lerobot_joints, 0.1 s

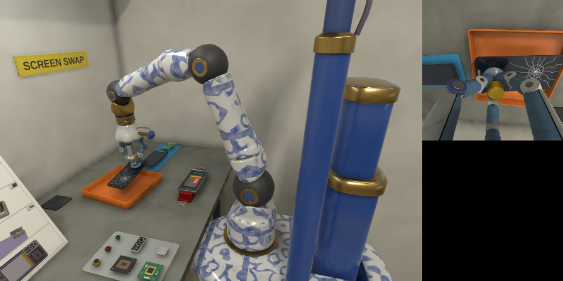R joints 6 16 -6 97 -6 66 -62, 489 -119 103, 0 -13 -99, 61 79 -11, 6, tips 0 -8 146, 11 7 147, -10 6 146. Torso joints 328. Base. Camera 18 598 505, 24 -90 -38, -97 -25 -1
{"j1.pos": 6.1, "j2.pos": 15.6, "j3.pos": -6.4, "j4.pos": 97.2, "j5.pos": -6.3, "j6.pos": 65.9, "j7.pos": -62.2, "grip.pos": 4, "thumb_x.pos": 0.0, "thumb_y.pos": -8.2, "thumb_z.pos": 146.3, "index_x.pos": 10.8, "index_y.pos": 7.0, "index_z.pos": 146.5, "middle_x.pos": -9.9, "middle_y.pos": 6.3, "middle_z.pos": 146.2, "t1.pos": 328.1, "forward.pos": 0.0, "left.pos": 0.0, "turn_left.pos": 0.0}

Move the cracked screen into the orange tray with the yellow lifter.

{"j1.pos": 6.1, "j2.pos": 15.4, "j3.pos": -6.4, "j4.pos": 99.1, "j5.pos": -6.4, "j6.pos": 63.8, "j7.pos": -62.1, "grip.pos": 0, "thumb_x.pos": 1.0, "thumb_y.pos": 4.5, "thumb_z.pos": 139.4, "index_x.pos": -9.5, "index_y.pos": -3.6, "index_z.pos": 133.5, "middle_x.pos": 9.2, "middle_y.pos": -3.4, "middle_z.pos": 134.2, "t1.pos": 328.1, "forward.pos": 0.0, "left.pos": 0.0, "turn_left.pos": 0.0}
